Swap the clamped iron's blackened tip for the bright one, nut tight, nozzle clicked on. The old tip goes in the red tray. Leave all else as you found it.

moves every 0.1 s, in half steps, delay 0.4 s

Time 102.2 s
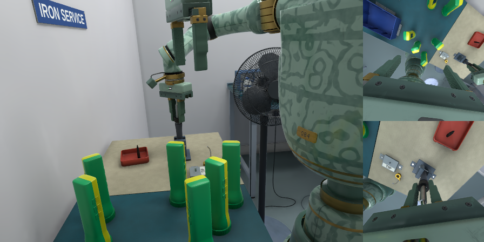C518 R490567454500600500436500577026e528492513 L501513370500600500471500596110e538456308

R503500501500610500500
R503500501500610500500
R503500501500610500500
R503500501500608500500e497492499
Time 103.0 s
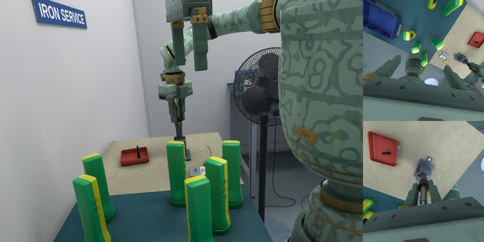C518 R490567455499600500583501556026e529492513 L501513370500600500471500596110e538456308

hold
hold
R500500500500500500512
hold
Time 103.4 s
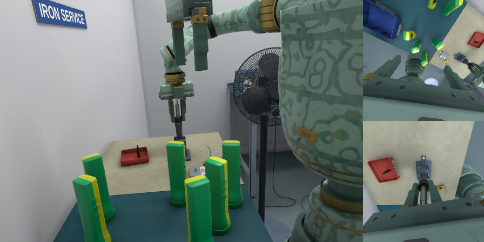C518 R490567455499600500597501522026e528491513 L501513370500600500471500596110e538456308

hold
hold
R502498499500492500500
R502498499500452500500
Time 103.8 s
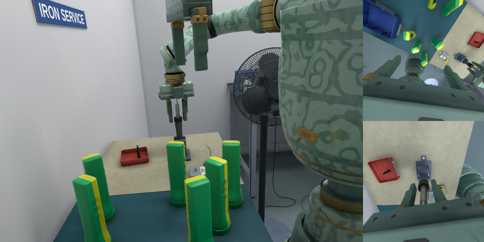C518 R490567455499600501598501522038e528491513 L501513370500600500471500596110e538456308

R500500500500412500500
R500500500500394500500
R502498499500390500500
R502498499502390499500
R502500499500392500500
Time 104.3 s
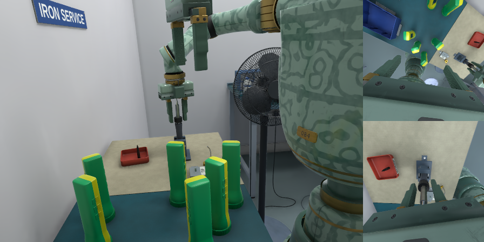C518 R490567455499600500593501537038e528491513 L501513370500600500471500596110e538456308

R499500498500392500500
R500498500501390502500
R502498499501390502500e497492499
R502500499500390500500
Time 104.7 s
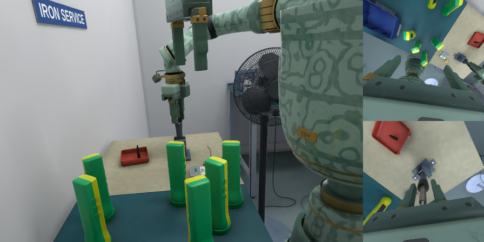C518 R490567455499600501536500593038e529492513 L501513370500600500471500596110e538456308

R499498498500390500500
R502498499502392499500
R502498499503392501500
R500500500500390500500
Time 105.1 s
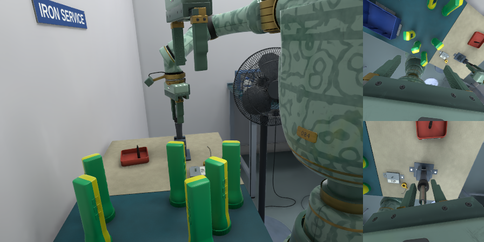C518 R490567455499600500456499590038e529491513 L501513370500600500471500596110e538456308

R500500500500390500500
R501498502500390500500
R503498501500390500500
R502500499501392502500
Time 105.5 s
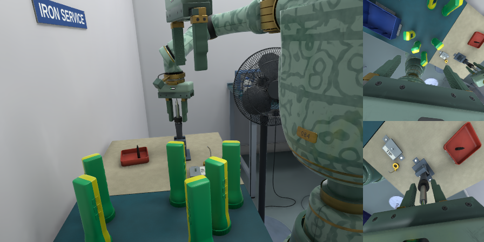C518 R490567454499600501404499528038e528492513 L501513370500600500471500596110e538456308

R500500500501390502500
R500498500500390500500
R503498501500392500500e500496500
R500498500500392500500
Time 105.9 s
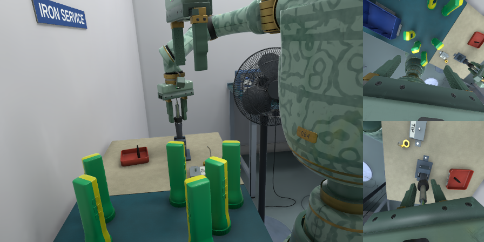C518 R490567455499600500415500447038e529493513 L501513370500600500471500596110e538456308

R500498500500390500500
R502500499500390500500
R503500501501390502500
R501498502501390502500
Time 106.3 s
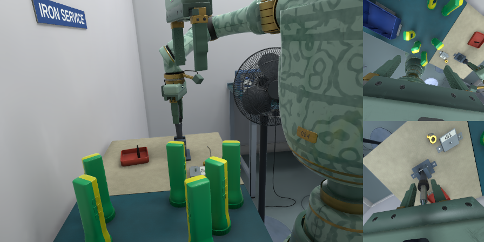C518 R490567455499600500482500402038e529493513 L501513370500600500471500596110e538456308

R500498500500392500500
R502500499500402500500
R502500499500440500500
R500498500500480500500
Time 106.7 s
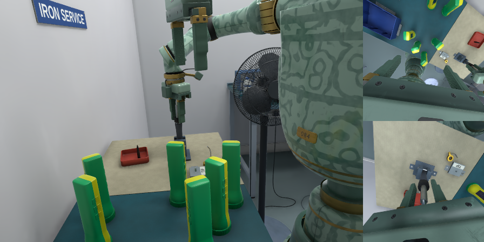C518 R490567455499600500553501415038e529493513 L501513370500600500471500596110e538456308

hold
R500500500500500500462
hold
hold
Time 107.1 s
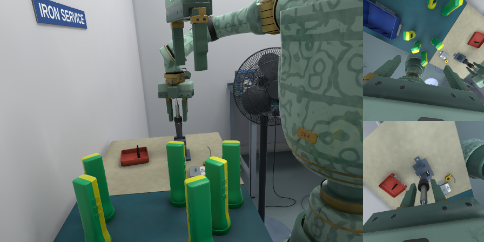C518 R490567455499600500597501476038e530494513 L501513370500600500471500596110e538456308

hold
hold
hold
R500500500500546500500e497492499
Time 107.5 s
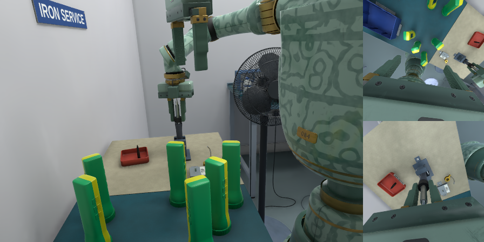C518 R490567455499600500597501478026e529494513 L501513370500600500471500596110e538456308

R500500500500592500500
R500500500500606500500
R500500500500606500500
R500500500500608500500
R500500500500608500500
R500500500500608500500
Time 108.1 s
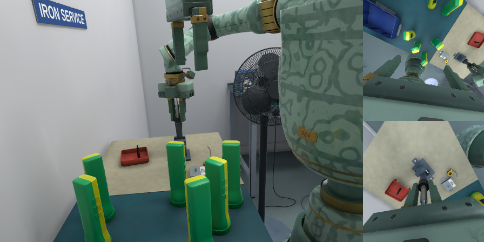C518 R490567455499600500584501446026e529493513 L501513370500600500471500596110e538456308

R500500500500608500500
R500500500498608501500
R500500500498608501500e497492499
R500500500498608501500
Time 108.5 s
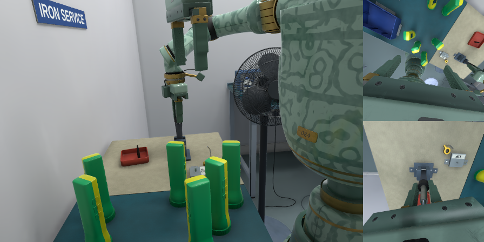C518 R490567455499600501518501402026e529493513 L501513370500600500471500596110e538456308

R500500500498608501500
R500500500498608501500
R500500500498608501500
R500500500498608501500
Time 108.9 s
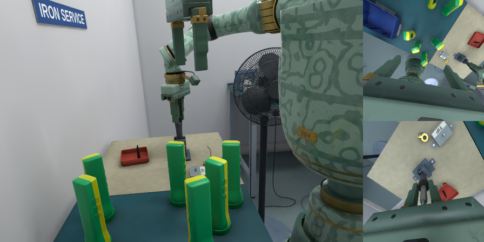C518 R490567455499600501440500420026e529492513 L501513370500600500471500596110e538456308

R500500500498608501500
R500500500498608501500
R500500500499608503500
R500500500501608502500
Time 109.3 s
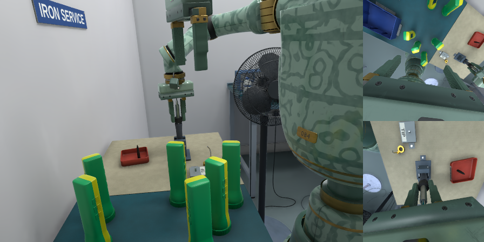C518 R490567455499600501401499489026e528492513 L501513370500600500471500596110e538456308

R500500500501608502500e501494502
R500500500501608502500
R501500502500606500500
R501500502500606500500
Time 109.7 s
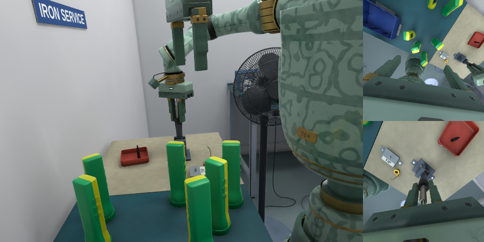C518 R490567455500600501418499558026e528492513 L501513370500600500471500596110e538456308

R501500502500608500500
R501500502500610500500
R501500502500608500500
R501500502500594500500e497492499
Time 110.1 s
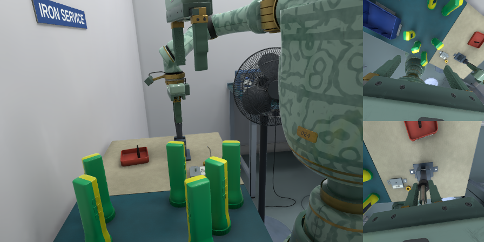C518 R490567455499600500496500600026e529492513 L501513370500600500471500596110e538456308

R501500502500576500500
R501500502498568501500
R501500502498564501500
R500500500500542500500
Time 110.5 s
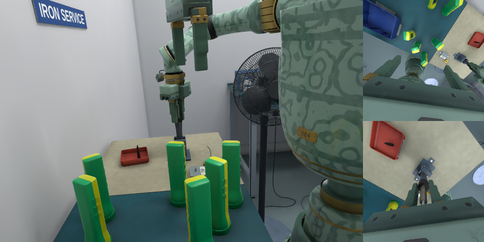C518 R490567455499600501568500573027e529492513 L501513370500600500471500596110e538456308

hold
hold
hold
R500500500498504501516
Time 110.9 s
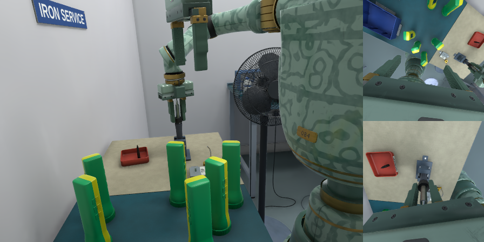C518 R490567455499600501593501537027e528491513 L501513370500600500471500596110e538456308

hold
hold
hold
R502486499
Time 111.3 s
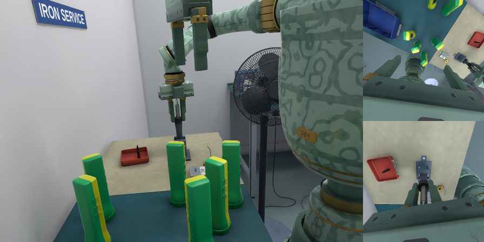C518 R490567455499600501597501526026e528491513 L501513370500600500471500596110e538456308

R502464499
R500440500
R500422500
R502418499502498499508
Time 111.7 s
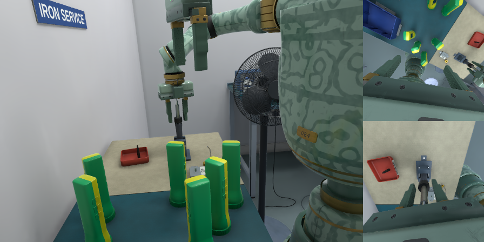C518 R490567455499600500597501524042e529491513 L501513370500600500471500596110e538456308

R503426497502492499500
R508452491500478500500
R517488482500464500500
R525520473502446499500
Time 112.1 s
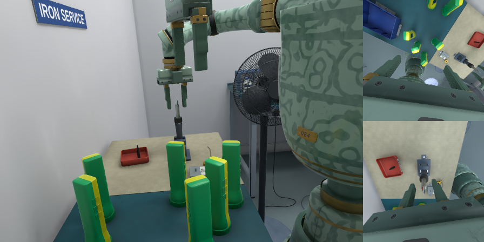C518 R490555455499600500597501524042e531488514 L501513370500600500471500596110e538456308

R530540468502430499500
R535554464500424500500
R539566458500422500500e471512482
R541574458500422500500
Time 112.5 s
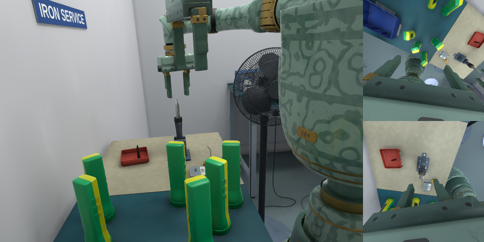C518 R493546452499600500590501544050e531487515 L501513370500600500471500596110e538456308

R541574458499422498500
R538570461499424498500
R533564466498428501500
R529556472498444501500
